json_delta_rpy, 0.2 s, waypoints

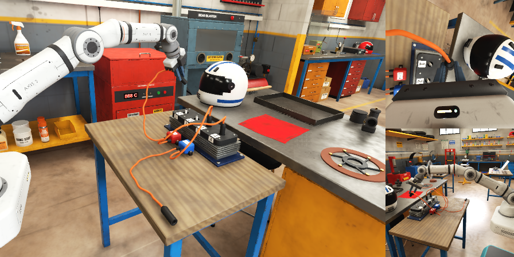R 792 406 258, 44 27 -86, 72 46 52, 21. Base. Camera 338 -698 530, 40 82 -41, 91 -41 8

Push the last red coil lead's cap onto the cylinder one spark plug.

{"arm": {"position": {"x": 3.6, "y": -14.3, "z": 5.6}, "rotation": {"roll": 5.7, "pitch": 5.1, "yaw": -6.8}, "grip": 0.00}, "base": {"forward": 0.2, "left": 0.0, "turn_left": 0.0}}
